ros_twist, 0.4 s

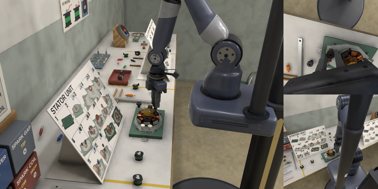R 328 -18 866, 0 0 -100, -59 81 1, 25. Base. Camera 148 1086 1483, 19 -87 -46, -97 -22 2

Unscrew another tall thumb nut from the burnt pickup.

twist: {linear: {x: 0.000, y: 0.000, z: 0.000}, angular: {x: 0.00, y: -0.01, z: 2.23}}
gripper: {position: 0.021}
cmd_vel: {linear: {x: 0.000, y: 0.000}, angular: {z: 0.000}}
